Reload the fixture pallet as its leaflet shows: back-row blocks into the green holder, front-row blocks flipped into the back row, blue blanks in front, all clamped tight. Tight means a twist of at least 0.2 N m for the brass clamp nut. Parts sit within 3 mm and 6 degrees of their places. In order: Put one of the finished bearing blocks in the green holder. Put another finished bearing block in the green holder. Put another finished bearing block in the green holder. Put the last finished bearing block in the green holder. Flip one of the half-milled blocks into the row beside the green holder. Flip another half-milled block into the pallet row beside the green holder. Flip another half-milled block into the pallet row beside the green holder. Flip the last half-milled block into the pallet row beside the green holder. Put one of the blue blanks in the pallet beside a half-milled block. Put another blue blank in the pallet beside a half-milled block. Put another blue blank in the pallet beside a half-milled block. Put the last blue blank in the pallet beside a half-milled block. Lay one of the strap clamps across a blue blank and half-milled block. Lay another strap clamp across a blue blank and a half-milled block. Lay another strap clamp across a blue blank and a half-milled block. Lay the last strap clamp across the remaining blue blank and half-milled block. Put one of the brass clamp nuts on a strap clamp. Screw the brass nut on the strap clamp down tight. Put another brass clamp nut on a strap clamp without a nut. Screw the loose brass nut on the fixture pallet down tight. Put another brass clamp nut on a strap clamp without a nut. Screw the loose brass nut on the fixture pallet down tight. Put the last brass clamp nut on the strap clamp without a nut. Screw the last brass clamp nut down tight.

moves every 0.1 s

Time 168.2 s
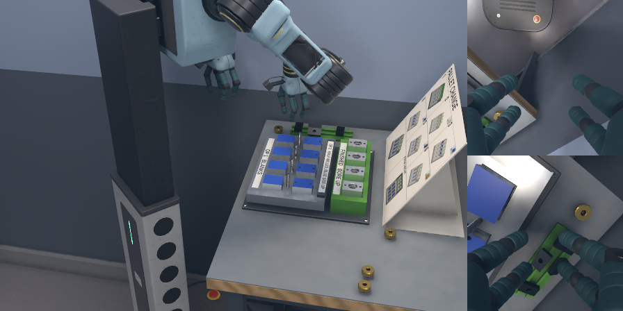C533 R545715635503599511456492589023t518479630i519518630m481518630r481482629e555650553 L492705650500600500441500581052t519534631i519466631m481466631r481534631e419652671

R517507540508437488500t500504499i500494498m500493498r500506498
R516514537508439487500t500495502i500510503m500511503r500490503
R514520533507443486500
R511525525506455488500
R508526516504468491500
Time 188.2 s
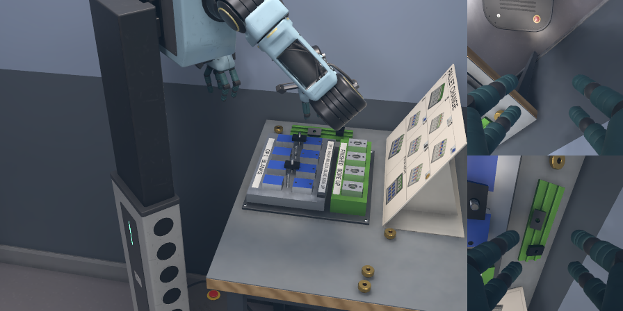C533 R557706627511587549479454586049t519468631i519533631m481532631r481467631e558647524 L492705650500600500441500581052t519534631i519466631m481466631r481534631e419653671

R514513535475439477500
R513519534476438480500
R513530532478439484500
R512540528481444487500
R509543520486458491500
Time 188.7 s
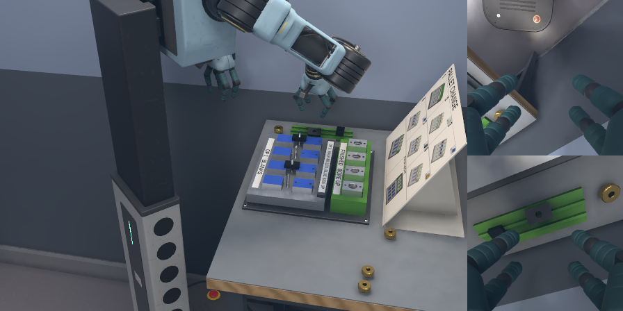C533 R562716640505596526410493544049t519468631i519533631m481532631r481467631e564641553 L492705650500600500441500581052t519534631i519466631m481466631r481534631e419652671

R505539512492474495500
R501526504496487497500
R500514500
hold
hold
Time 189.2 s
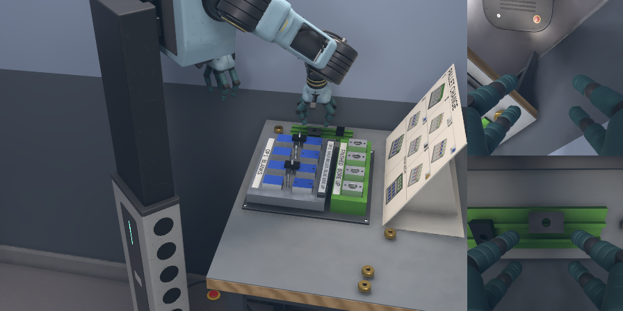C533 R563727643505598520402501522049t519468631i519533631m481532631r481467631e559642562 L492705650500600500441500581052t519534631i519466631m481466631r481534631e419652671

hold
R499500499
hold
hold
R498499498
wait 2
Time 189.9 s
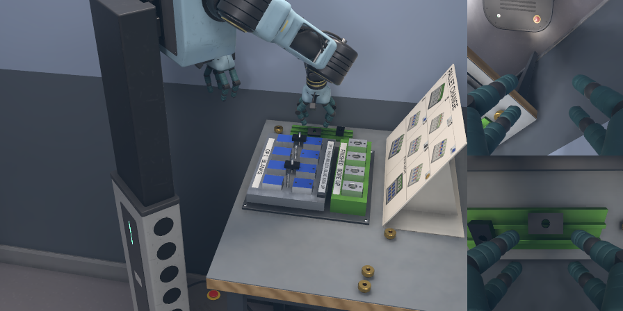C533 R563727643505598520402501522049t519468631i519533631m481532631r481467631e559642562 L492705650500600500441500581052t519534631i519466631m481466631r481534631e419652671

hold
R496497488497500501500
R493496478494500502500
R492500474491500503500
R493506476490500503500
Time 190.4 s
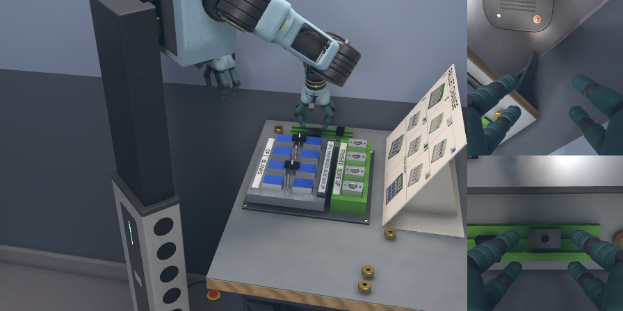C533 R561727637503599513402500522049t519468631i519533631m481532631r481467631e561642559 L492705650500600500441500581052t519534631i519466631m481466631r481534631e419652671

R495507484492500503500
R497504491
hold
hold
hold
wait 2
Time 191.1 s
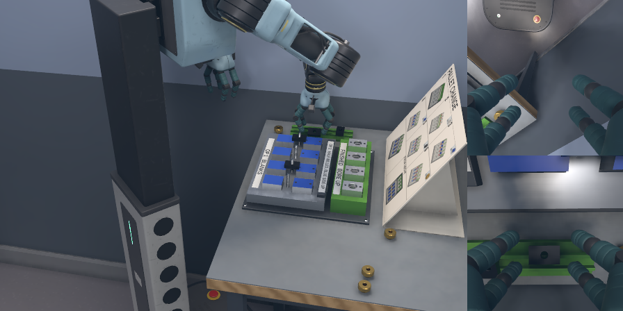C533 R560728634502600508402500522049t519468631i519533631m481532631r481467631e560642560 L492705650500600500441500581052t519534631i519466631m481466631r481534631e419652671

R500500499
R501500499
hold
R500499499
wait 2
R499506499501501499500
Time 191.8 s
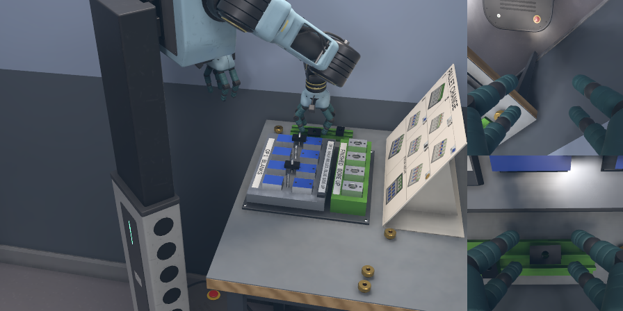C533 R561728634502600508402500522049t519468631i519533631m481532631r481467631e560642560 L492705650500600500441500581052t519534631i519466631m481466631r481534631e419652671

R499513499
R499519498
R499520498501500499500
R499514498
R499507499
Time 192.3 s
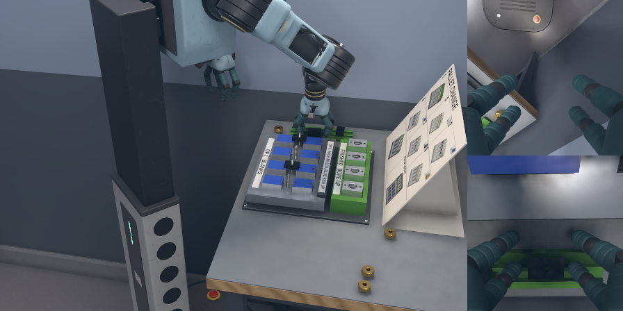C533 R561734634503600508403501523049t519468631i519533631m481532631r481467631e557645561 L492705650500600500441500581052t519534631i519466631m481466631r481534631e419652671

hold
hold
hold
R499491499
R499480499
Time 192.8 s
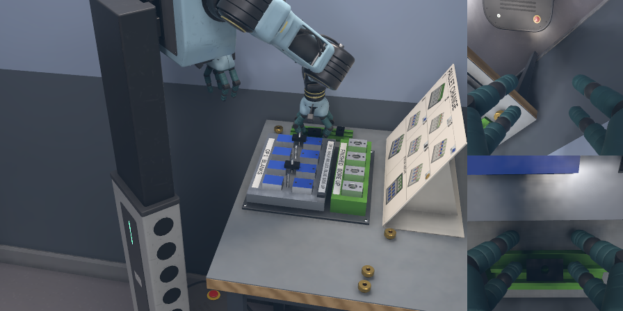C533 R561734634503600509403501523049t519468631i519533631m481532631r481467631e557645561 L492705650500600500441500581052t519534631i519466631m481466631r481534631e419652671

R497464498
R493452495
R482446489e521482479
R472448483
R466460480
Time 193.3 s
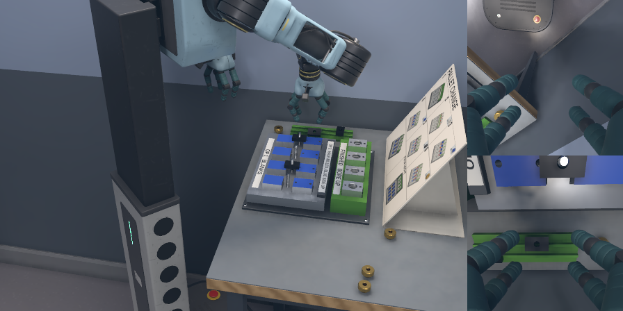C533 R556717631504599510403501523049t519468631i519533631m481532631r481467631e565639554 L492705650500600500441500581052t519534631i519466631m481466631r481534631e419652671

R468474481
R477486486
hold
hold
hold
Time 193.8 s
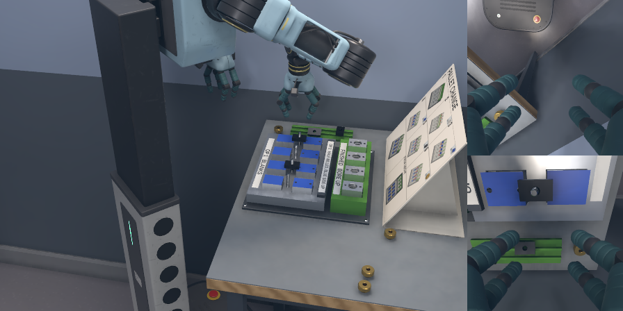C533 R548710626503600509403501523049t519468631i519533631m481532631r481467631e567638549 L492705650500600500441500581052t519534631i519466631m481466631r481534631e419653671

hold
hold
R507501507
R516502516501500500500
R527507528503500500500
R534514535505500499500
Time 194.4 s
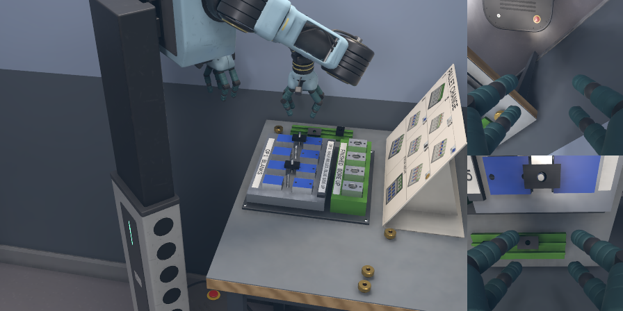C533 R552711631503599510403500523049t519468631i519533631m481532631r481467631e566638553 L492705650500600500441500581052t519534631i519466631m481466631r481534631e419653671

R534525535506500498500
R529535530506500498500
R519537519505500498500
R511533510
R505522503
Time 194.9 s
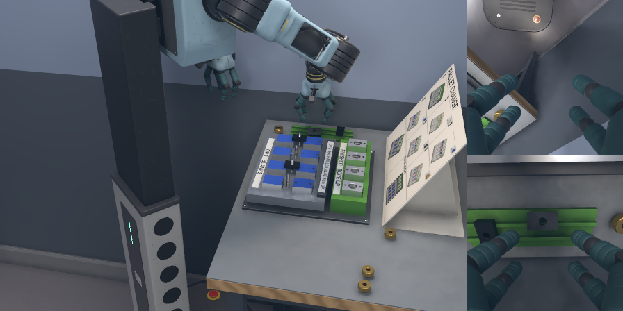C533 R562724643504599515403500523049t519468631i519533631m481532631r481467631e560641563 L492705650500600500441500581052t519534631i519466631m481466631r481534631e419653671

hold
hold
hold
hold
hold
R496497489498500501500
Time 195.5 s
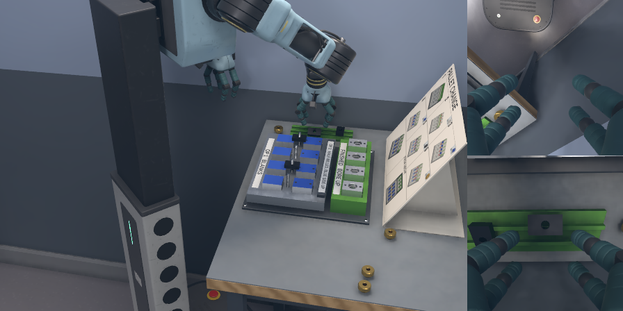C533 R563727643504599517403500523049t519468631i519533631m481532631r481467631e558642563 L492705650500600500441500581052t519534631i519466631m481466631r481534631e419653671

R493496479495500502500
R493500474493500502500
R493505475492500502500
R495507483493500502500
hold
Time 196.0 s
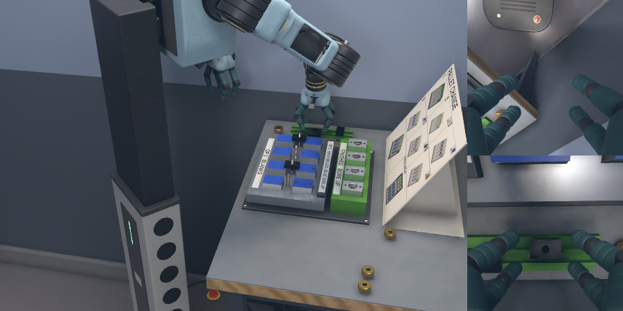C533 R561728635502600508403500523049t519468631i519533631m481532631r481467631e560643560 L492705650500600500441500581052t519534631i519466631m481466631r481534631e419652671

hold
R499500498
hold
hold
hold
R500506499503499499500
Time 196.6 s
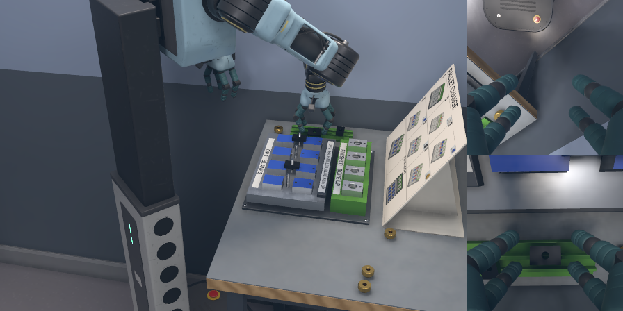C533 R561728634502600506403500523049t519468631i519533631m481532631r481467631e560643560 L492705650500600500441500581052t519534631i519466631m481466631r481534631e419653671

R500513498504499498500
R499519498
R499520498503500499500
R499514499
R499508499501500500500
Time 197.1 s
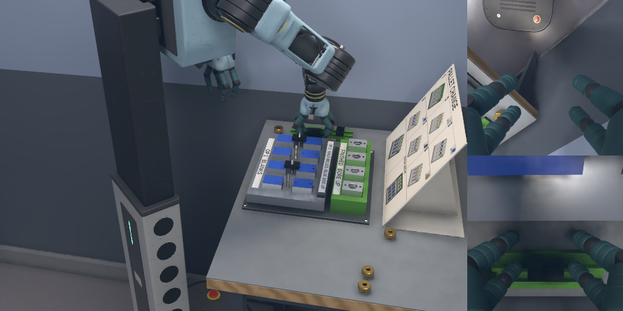C533 R561735634503599510402501522049t519468631i519533631m481532631r481467631e558645560 L492705650500600500441500581052t519534631i519466631m481466631r481534631e419653671

hold
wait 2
R500499499
Rt500505500i500495500m500495500r500505500
R500500499
Rt500505500i500495500r500505500
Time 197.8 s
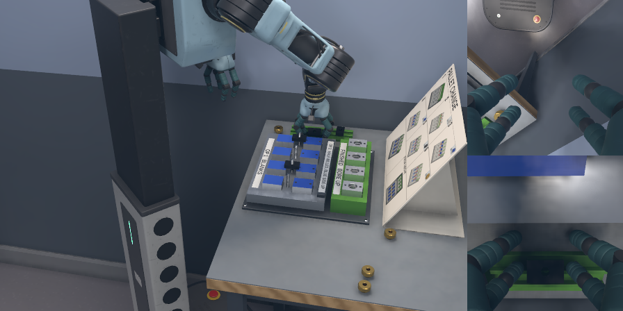C533 R561736634503599510402500522043t519471631i519530631m481529631r481470631e557646560 L492705650500600500441500581052t519534631i519466631m481466631r481534631e419653671

Rt500505500i500495500m500496500r500506500
Rt500504500i500495500m500496500
Rt500501500i500498500m500498500r500503499
Rt500503499i500494499m500493499r500508498
Rt500507498i500490497m500488497r500513496
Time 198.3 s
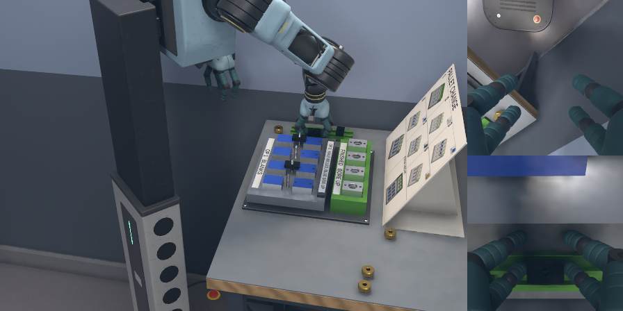C533 R561736634503599510402500522032t519476631i519524631m481527631r481474631e557646560 L492705650500600500441500581052t519534631i519466631m481466631r481534631e419653671

R499497499t500508497i500488496m500485496r500515495
R499493499
R500487499t500495502i500506502m500497500r500502500
R500481499r500502501
R498473494498500500500m500495500e513488491
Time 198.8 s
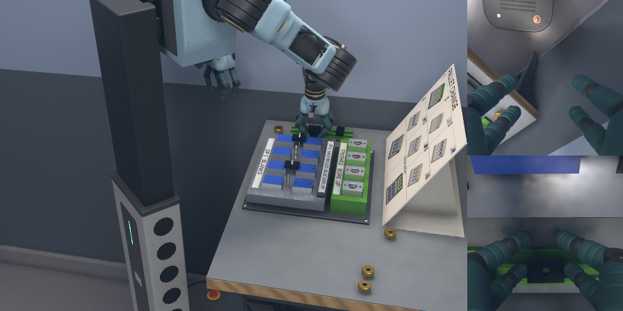C533 R561732634503599510402501522025t519478631i519519630m481527631r481474631e559645559 L492705650500600500441500581052t519534631i519466631m481466631r481534631e419653671

R493462486495500501500r500504500e518484487
R487457472490500503500i500502501m500494500
R480457458485500505500m500494499r500506499
R474463446480500506500
R471471440477500507500m500493499r500507499
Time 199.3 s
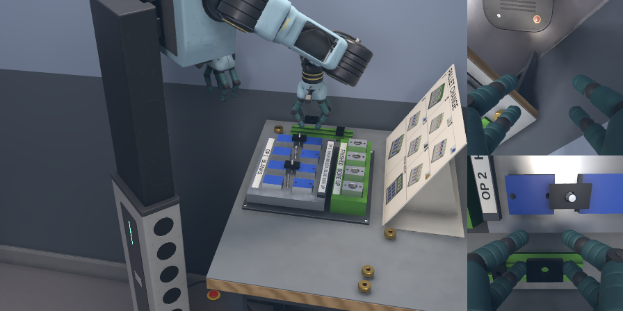C533 R556717622500600497402501522031t519477631i519523631m481526632r481473632e566638551 L492705650500600500441500581052t519534631i519466631m481466631r481534631e419653671

R469480435475500507500m500493498r500508498
R468487432474500507500m500492498
R471496437476500507500r500509498
R476505448480500506500
R483509464485500504500m500491498r500510498
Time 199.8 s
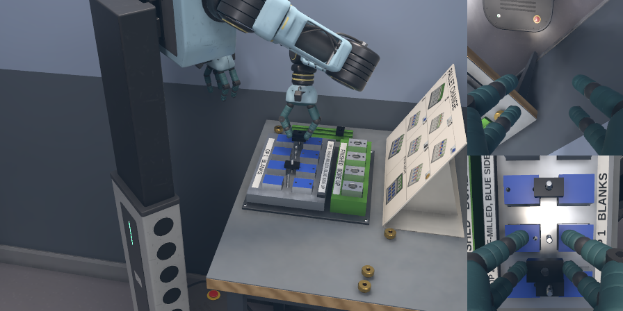C533 R545712596493594466403501522031t519477631i519524631m481526632r481474632e568638544 L492705650500600500441500581052t519534631i519466631m481466631r481534631e419653671

R490507479491500503500r500510497
R495503491m500490497
Rr500511497
Rr500511497
R499500499m500489497r500512497
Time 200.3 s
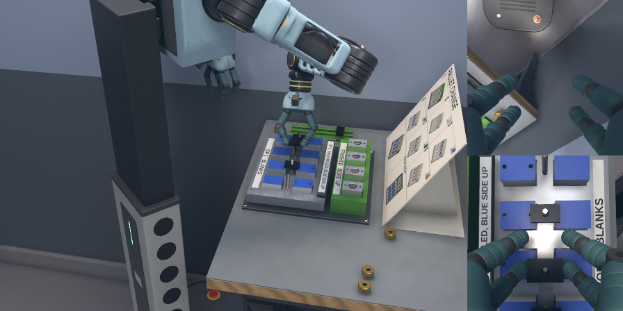C533 R543714591491590458402500522031t519477631i519524631m481526632r481474631e567639544 L492705650500600500441500581052t519534631i519466631m481466631r481534631e419653671

hold
R499501499503500498500
R499502499506500497500m500488497r500513497
R498503498507501497500r500513496
R498503498507501498500m500487496r500514496
R498505499505500498500
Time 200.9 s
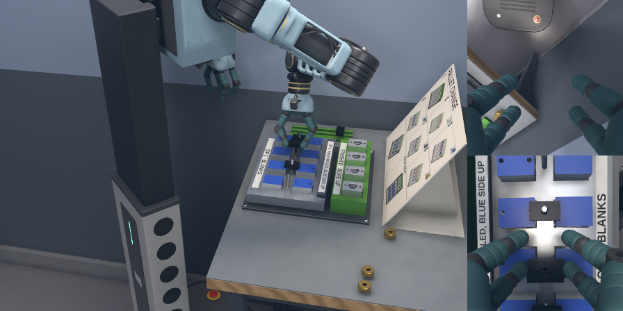C533 R543715591493593465403501523031t519477631i519524631m481526632r481475631e567639541 L492705650500600500441500581052t519534631i519466631m481466631r481534631e419653671

R499508499503500499500m500486496r500514496
R500512499
R500514499r500515496
R499513499m500485496
R499510500
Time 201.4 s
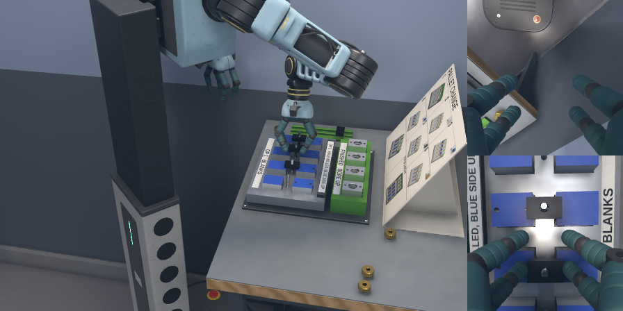C533 R543720591493594467403501523031t519477631i519524631m481526631r481475631e566641540 L492705650500600500441500581052t519534631i519466631m481466631r481534631e419653671

R499506499r500516496
Rm500484495r500516495
hold
Rr500517495
Rm500484496r500518495
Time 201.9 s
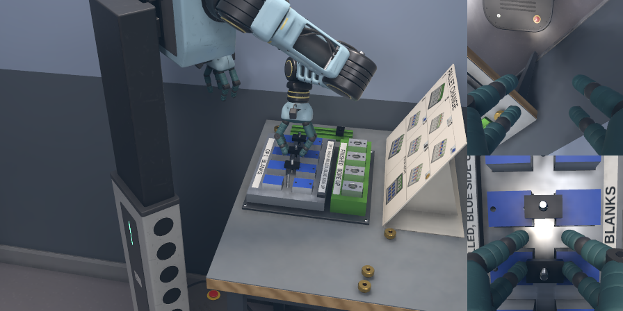C533 R543721591493594467403501523031t519477631i519524631m481525631r481474631e566641540 L492705650500600500441500581052t519534631i519466631m481466631r481534631e419653671

Rm500483496
Rt500491500i500509500m500493498r500509497
Rm500494498r500507497
Rm500496498r500506497
Rm500497498r500505497
Rm500498499r500504498
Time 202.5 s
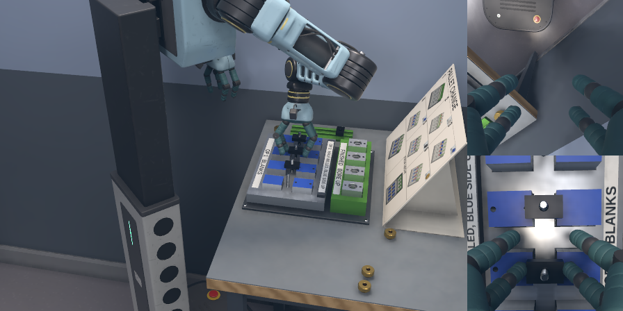C533 R543721591493594467403501523048t519468631i519532631m481526630r481473630e566641540 L492705650500600500441500581052t519534631i519466631m481466631r481534631e419653671

Rm500499500r500503499
Rm500501500r500502499
Rr500501500
Rm500502501r500501500
Rm500503501r500499501
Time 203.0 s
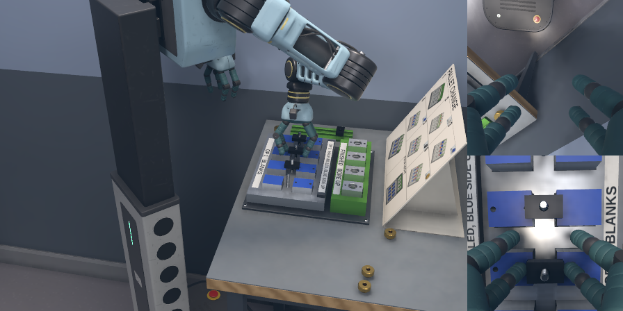C533 R543721591493594467403501523048t519468631i519532631m481527630r481473630e566641540 L492705650500600500441500581052t519534631i519466631m481466631r481534631e419653671

Rm500504501r500498501
Rm500505501r500498501
Rm500505501r500497501
Rm500506501r500497500
R500499500t500505500i500495500m500497501r500505500
R503495504r500505500
R507490509t500505500i500495500m500496500
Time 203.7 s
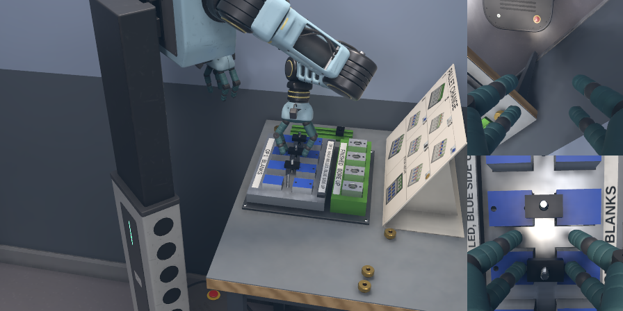C533 R543721591493594467403501523042t519471631i519529631m481528631r481473631e566641541 L492705650500600500441500581052t519534631i519466631m481466631r481534631e419653671

R511485514501500499500t500501500i500498500m500499500r500501500e506491509
R515482518502500499500t500503499i500495499m500495499r500505499
R523477526505500498500t500508498i500489497m500488497r500511497
R531472536508500498500t500511498i500485496m500484496r500516496
R539470546513500497500t500501500i500498500m500499500r500501500
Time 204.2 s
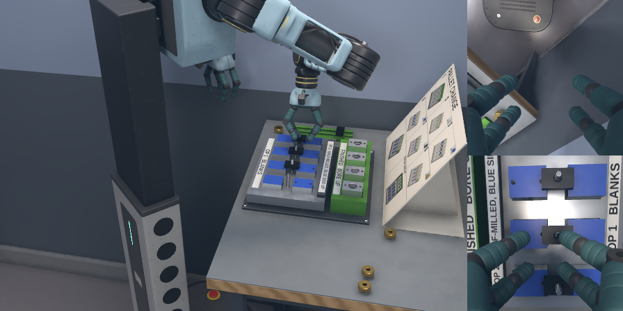C533 R550713601495596471403501523022t519480630i519519629m481517629r481483629e568637545 L492705650500600500441500581052t519534631i519466631m481466631r481534631e419653671

R545472553516500495500t500495501i500506502m500507502r500492502
R549478557520500494500
R551486560523500493500t500497501
R552499560526500493500
R550512558527500492500
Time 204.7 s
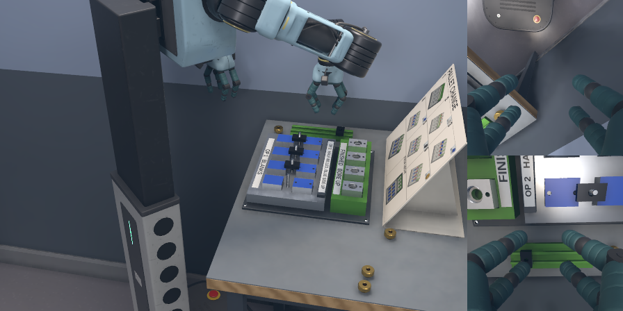C533 R569706626500600498403500523033t519475631i519524631m481524631r481476631e569633552 L492705650500600500441500581052t519534631i519466631m481466631r481534631e419653671

R544531550526500492500
R536546540522500493500
R524551526516500494500
R514546514510501496500
R506531505
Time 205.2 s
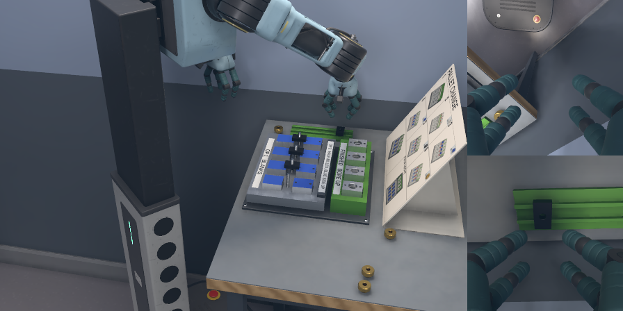C533 R582722643505597524403500524033t519475631i519524631m481524631r481475631e562640560 L492705650500600500441500581052t519534631i519466631m481466631r481534631e419653671

hold
hold
hold
hold
hold
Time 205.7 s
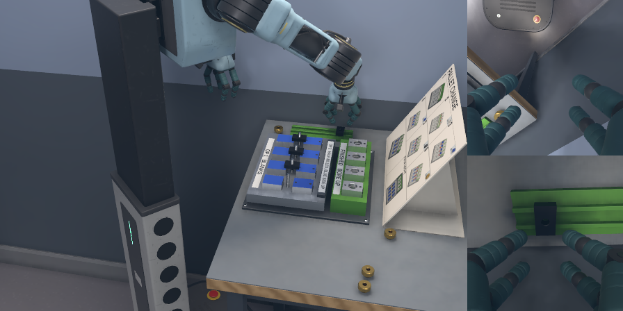C533 R583726643507596526403500524033t519475631i519524631m481524631r481475631e561641561 L492705650500600500441500581052t519534631i519466631m481466631r481534631e419653671

R499507499
R499514500501499500500
R499519500
R499520499
R499515498500500499500
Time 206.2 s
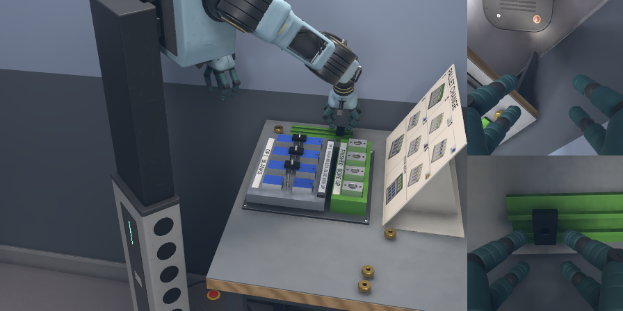C533 R583731644506596527403500523033t519475631i519524631m481524631r481475631e558643564 L492705650500600500441500581052t519534631i519466631m481466631r481534631e419653671

hold
hold
hold
hold
R499500499t500505500i500495500m500495500r500504500
R499501500
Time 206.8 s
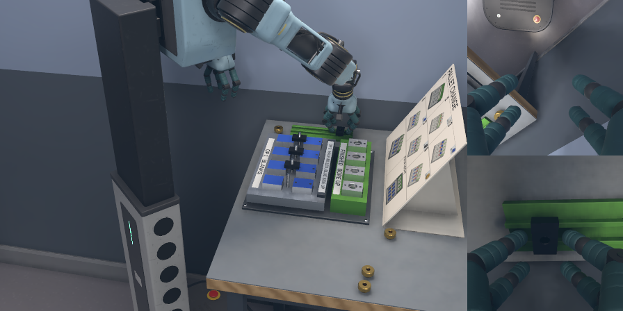C533 R583733643507596527403501524033t519475631i519524631m481524631r481475631e556644565 L492705650500600500441500581052t519534631i519466631m481466631r481534631e419653671

Rt500505500r500504500
Rt500505500i500495500m500495500r500504500
R500499499r500504500
Rt500500499i500501500r500504500
Rt500503499i500497499m500498499r500502499
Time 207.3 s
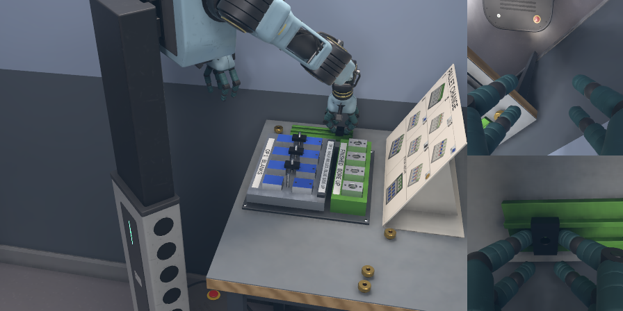C533 R583734644507596527403501524021t519482631i519519631m481517631r481482631e556644565 L492705650500600500441500581052t519534631i519466631m481466631r481534631e419653671

R499498499t500506498i500490497m500493498r500506498
R499492498t500510497i500484495m500488495r500511496
R497483495500502500500i500484494m500488495r500511496e512493487
R490473483499508501500t500510497i500484494r500508497
R482466468498517502500m500496499
